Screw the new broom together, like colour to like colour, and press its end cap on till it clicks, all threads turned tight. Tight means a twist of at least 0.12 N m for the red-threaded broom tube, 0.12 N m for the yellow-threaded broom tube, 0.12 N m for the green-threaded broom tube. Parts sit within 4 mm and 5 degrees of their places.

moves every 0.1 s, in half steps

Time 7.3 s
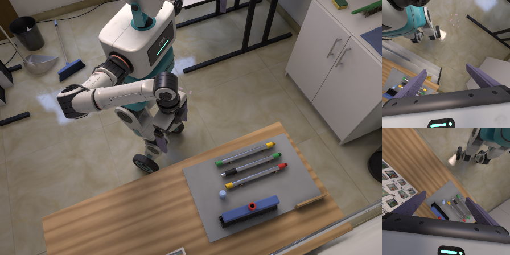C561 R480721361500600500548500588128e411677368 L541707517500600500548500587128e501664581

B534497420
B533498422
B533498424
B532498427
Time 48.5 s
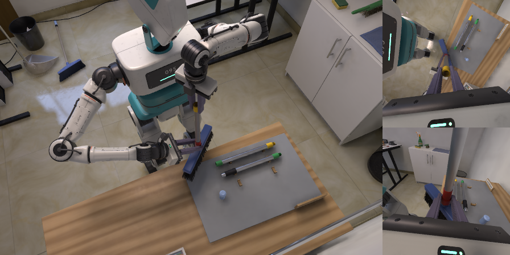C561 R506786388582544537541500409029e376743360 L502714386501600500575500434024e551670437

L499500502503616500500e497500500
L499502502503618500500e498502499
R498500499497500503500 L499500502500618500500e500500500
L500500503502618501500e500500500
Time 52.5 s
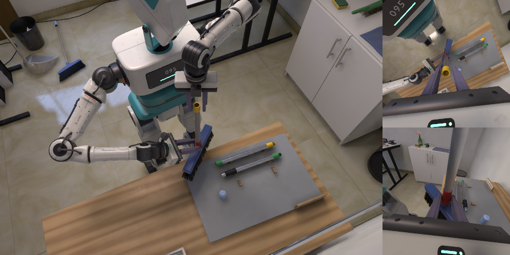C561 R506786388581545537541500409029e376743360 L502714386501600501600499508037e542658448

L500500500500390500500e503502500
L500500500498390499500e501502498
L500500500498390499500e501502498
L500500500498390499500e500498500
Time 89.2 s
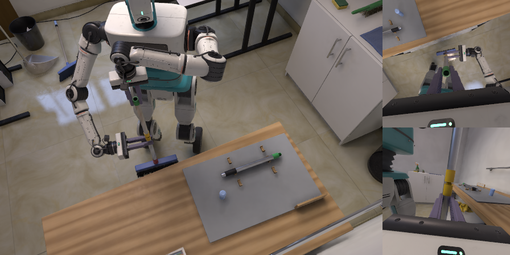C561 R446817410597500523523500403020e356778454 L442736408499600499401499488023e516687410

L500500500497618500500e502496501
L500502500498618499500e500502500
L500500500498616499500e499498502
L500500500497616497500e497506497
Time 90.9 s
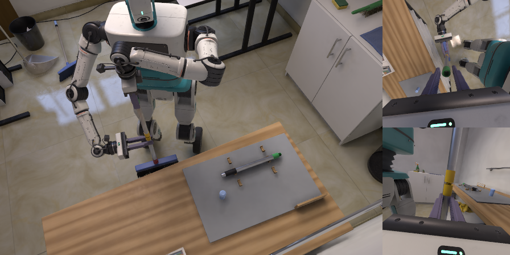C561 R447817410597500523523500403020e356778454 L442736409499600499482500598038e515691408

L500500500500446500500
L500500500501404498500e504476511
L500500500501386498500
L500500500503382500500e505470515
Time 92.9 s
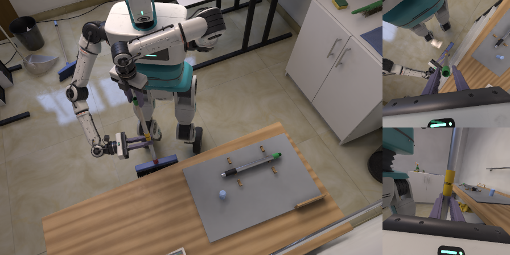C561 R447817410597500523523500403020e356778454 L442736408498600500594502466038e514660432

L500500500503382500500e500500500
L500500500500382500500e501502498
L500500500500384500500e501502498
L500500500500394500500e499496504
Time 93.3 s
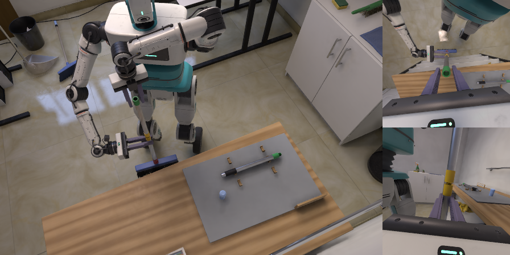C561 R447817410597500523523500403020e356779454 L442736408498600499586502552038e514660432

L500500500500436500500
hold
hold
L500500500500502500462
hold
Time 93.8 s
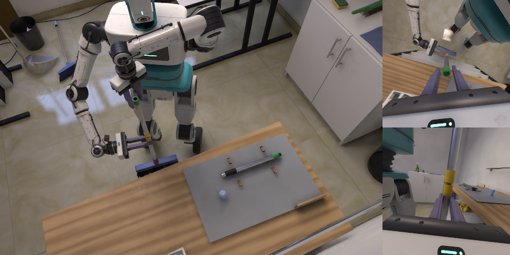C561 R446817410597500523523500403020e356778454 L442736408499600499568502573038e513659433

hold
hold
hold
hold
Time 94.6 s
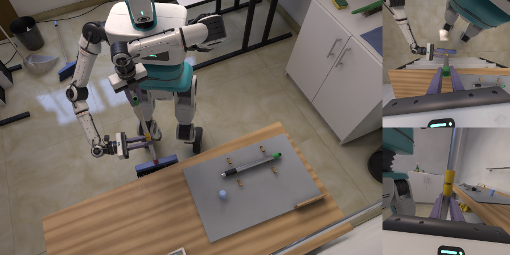C561 R447817410597500523523500403020e356779454 L442736408499600500591501542023e515664428

L500500500500616500500e513536464
L500500500498616499500
L500500500498616499500e504532471
L500502500498618499500
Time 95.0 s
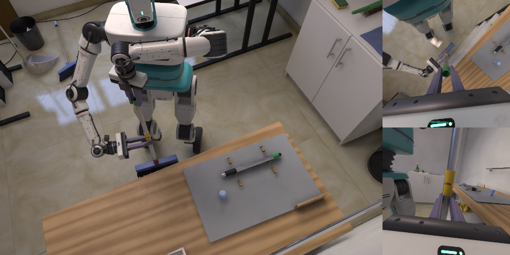C561 R447817410597500523523500403020e356778454 L442736408499600500590501456023e517672421

L500500500498618499500e501528477
L500500500498616499500e501518487
L500500500498616499500
L500500500496618499500e497528482
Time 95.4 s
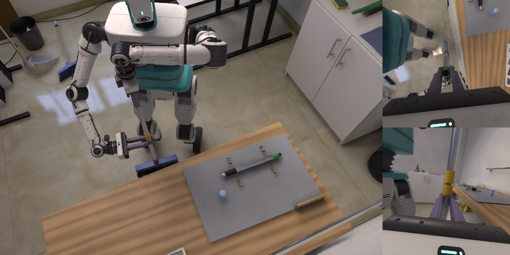C561 R447817410597500523523500403020e356779454 L442737409499600500522500402023e517678416

L501500498496618499500
L501500498496616499500e497528482
L501500498496616499500
L500500500496618499500e493524486
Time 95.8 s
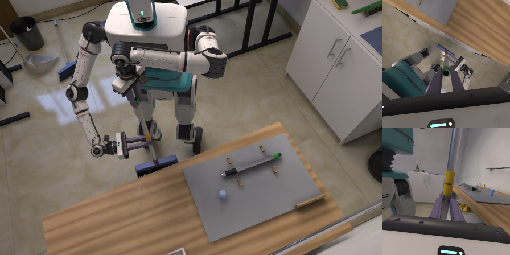C561 R446817410597500523523500403020e356778454 L442737409499600500438499422023e516685412

L500502500496618499500
L498500499494616500500e498514493
L500500497494616500500e502498501
L500500497494618500500e503496503
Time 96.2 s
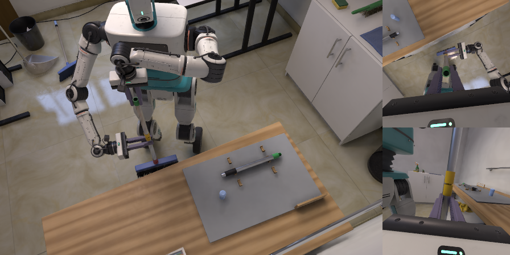C561 R446817410597500523523500403020e356778454 L442737409499600500400499499023e515688410

L500500500494618500500e504498501
L500500500496618502500e503498500
L498500499496616502500
L498500499496616502500e495522490
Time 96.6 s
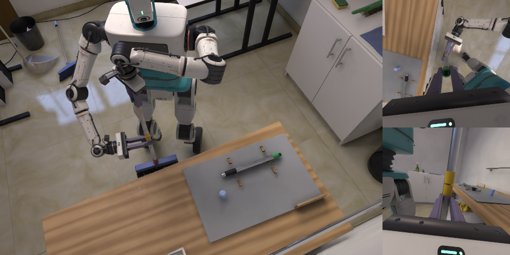C561 R446817410597500523523500403020e356778454 L442737409499600500437499577023e515690409

L498500499497618500500
L500500500497586500500
L500500500499538502500
hold
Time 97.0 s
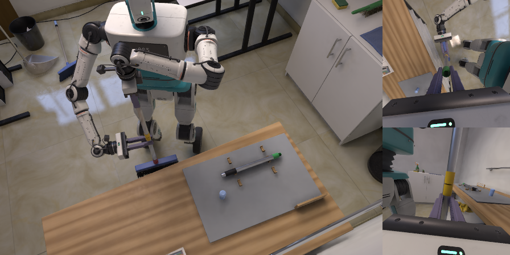C561 R446817410597500523523500403020e356778454 L442737408499600500482500598023e514694407

hold
L500500500497500500515
Le505492504
hold
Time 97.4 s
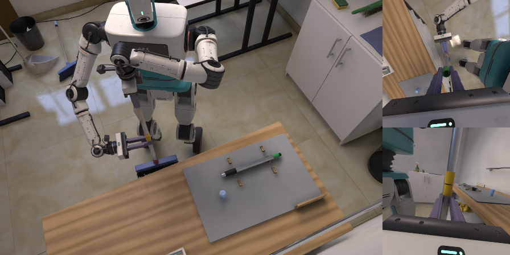C561 R447817410597500523523500403020e356779454 L442737409499600500482500598025e514694408

L500500500499500502500
hold
L500500500500470500500
L500500500500422500500
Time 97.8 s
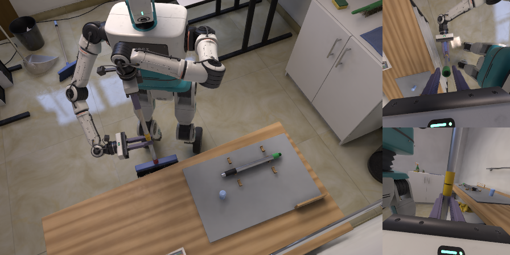C561 R446817410597500523523500403020e356779454 L442737408498600500466500594038e515693408

L500498500501392498500e505470512
L500498500501386498500
L500500500500384500500e504470514
L500500503500384500500
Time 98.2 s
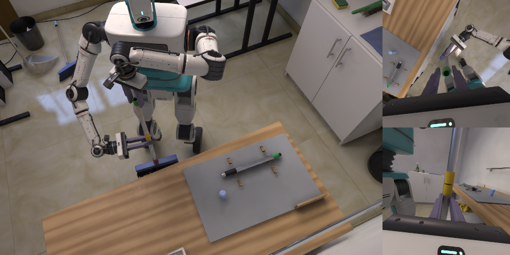C561 R446817410597500523523500403020e356778454 L442737408500600499406500534038e515687411

L502500501501384498500e502470515
L500500500503384500500
L499498502500386500500e501468520
L500498500501386498500
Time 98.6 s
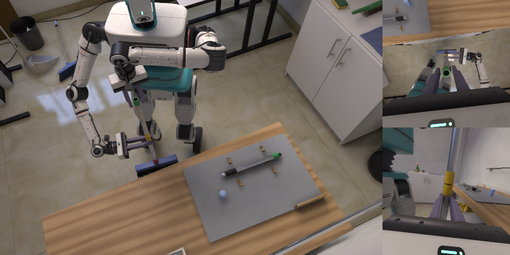C561 R447817410597500523523500403020e356778454 L442737409500600500414500449038e516680414

L499500502501384498500e502468523
L499500502500384500500
L499500502500384500500e502468525
L500500500502384501500
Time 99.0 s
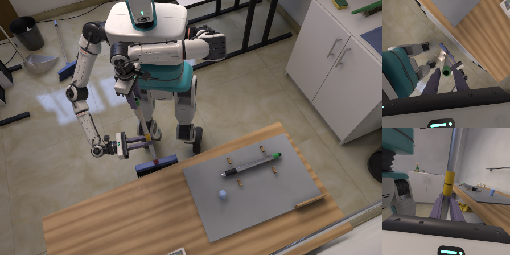C561 R447817410597500523523500403020e356779454 L442737409500600501485501401038e516673419

L500498500501386498500e499468526
L502500501501386498500
L499500502500384500500e495464533
L500500500502384501500
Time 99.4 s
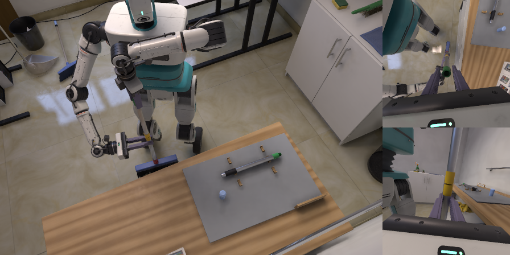C561 R446817410597500523523500403020e356778454 L442737409499600501567501425038e515666425

L500498500502386501500e491466537
L500500500501386498500e492476527
L499500502501384498500e498492509
L500500500500384500500e500496506
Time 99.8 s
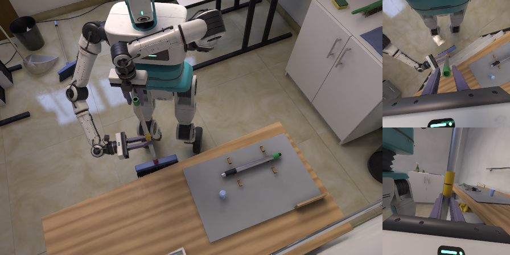C561 R446817410597500523523500403020e356778454 L442737409498600501600502504038e514661431

L501500498500384500500e500496506
L500500500502384501500e500498503
L500500500502386501500e501500498
L500500500501386498500e499498502
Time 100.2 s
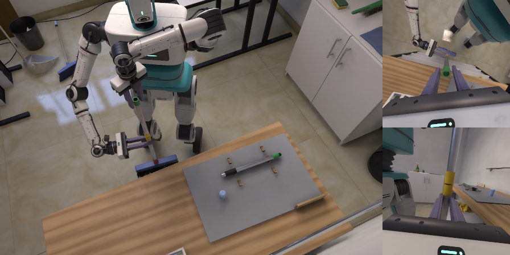C561 R446817410597500523523500403020e356778454 L442737409498600500569502572038e514661432

L500500500500414500500e497500500
L500500500500462500500
hold
hold
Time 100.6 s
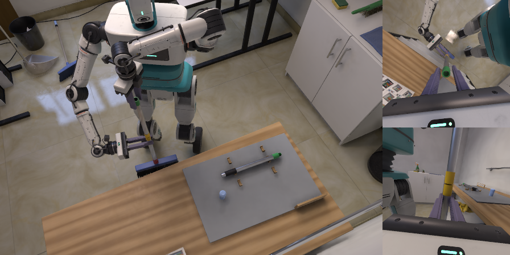C561 R447817410597500523523500403020e356778454 L442737409499600500537501593038e514661432

L499500502500500500462
hold
L500498500
hold
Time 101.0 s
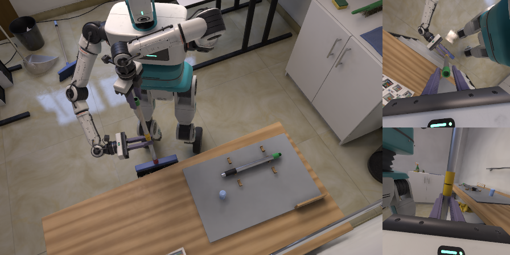C561 R446817410597500523523500403020e356778454 L442737409499600500537501593038e514661432

hold
hold
hold
L500500500500530500500
L500502500499574502500
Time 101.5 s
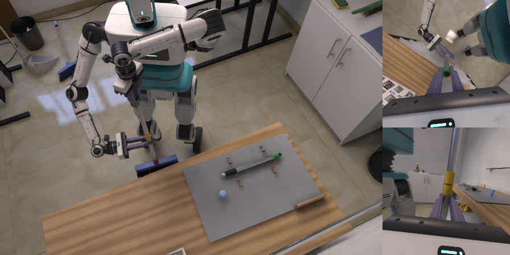C561 R446817410597500523523500403020e356778454 L442737409499600500545501589023e514662431

L502502501499600502500e513528469
L500502500497608500500
L500500500497608500500
L500500500497608500500e507532471
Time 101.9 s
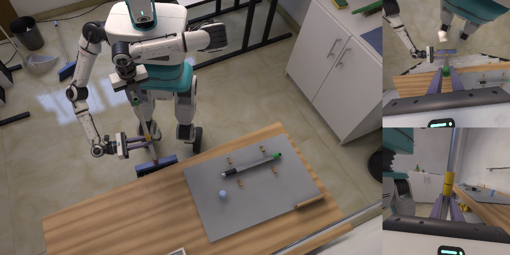C561 R446817410597500523523500403020e356778454 L442737409499600500595501531023e517669423

L501502498497608500500
L500502500497608500500e505530476
L501500498499608502500
L501500498497608500500e501528480
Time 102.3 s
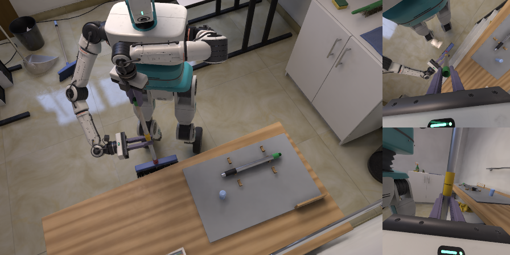C561 R446817410597500523523500403020e356778454 L442737409499600500587501451023e517676418

L500502500497608500500
L500502500497610500500e499528480
L498502499497610500500
L500502500497608500500e498526485
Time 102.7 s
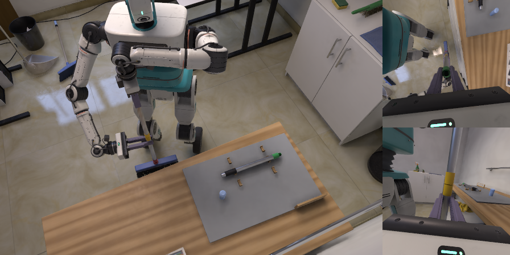C561 R446817410597500523523500403020e356778454 L442737409499600500532500405023e517682413

L498502499497608500500
L498500499497608500500
L500500497499608502500e498524487
L500502497499610502500e501510496
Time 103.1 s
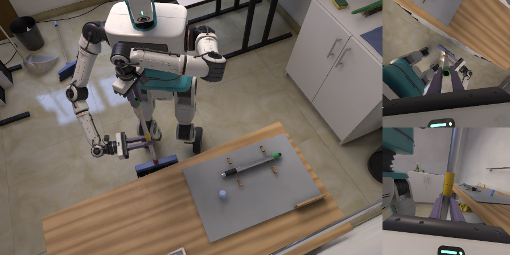C561 R446817410597500523523500403020e356778454 L442737408499600500444500417023e516688410

L500502500497610500500e501502498
L499500502497608500500e500506497
L498500499497608500500e502500501
L498502499497608500500e501504498
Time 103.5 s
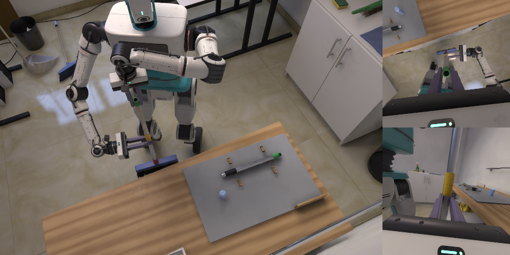C561 R447818410597500523523500403020e356779454 L442738408499600500401499486023e515689410

L497500500497608500500e503500500
L499502502497610500500e503500500
L500502500497606500500e504500501
L500502500499598502500e504498501
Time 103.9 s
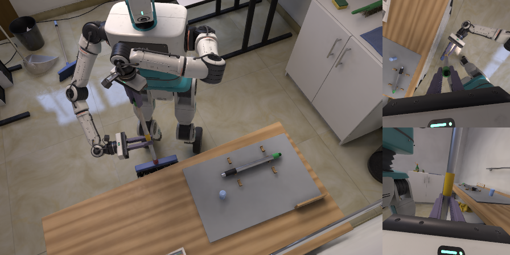C561 R446818410597500523523500403020e356779454 L442738409499600500416499555023e515689409

L498500499499588502500
L499500502497578500500
L499502502499562502500e500512494
L500500500499546502500
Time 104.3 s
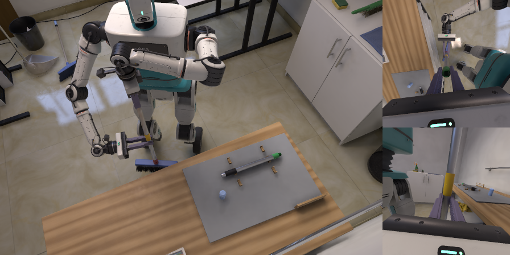C561 R446818410598500522522500402021e356778455 L442738409499600500468500595023e515691409

L500500500499530502500
L500500500500518500500
L500500500500510500500
L499500502
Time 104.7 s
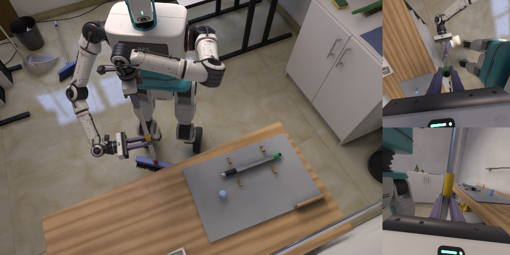C561 R447817410598500522522500402020e356778454 L442738408499600500483500598023e515692408

hold
hold
R500498500500498500530 L500500500
hold
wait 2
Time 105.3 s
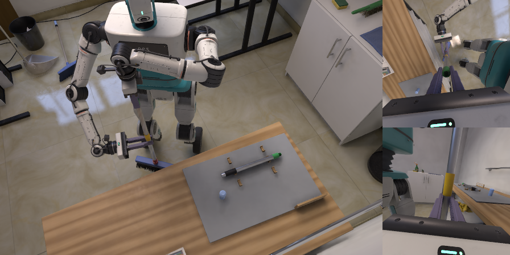C561 R446817410598500522522500402020e356778454 L442738409499600500483500599023e515692408

hold
hold
hold
L500500500500492500500
